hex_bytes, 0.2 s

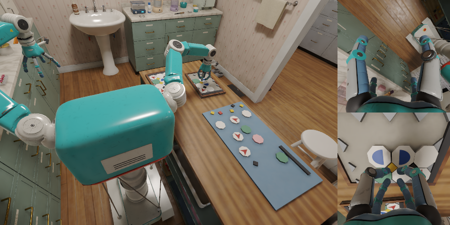R 302 701 1012, 0 100 -1, -43 -1 -90, 25, tips 0 -19 123, 18 0 123, 0 19 123, -19 0 123. L -629 496 736, 0 100 0, 91 0 41, 126, tips 0 73 123, 73 0 123, 0 -73 123, -73 0 123. Base. Camera 768, 4 74 68, 100 -6 0

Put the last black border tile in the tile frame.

8088067FC800800800CD28008008008008008008008008008008008007F48007FA8008008000008008008008008008008008008008008008006C38047F2
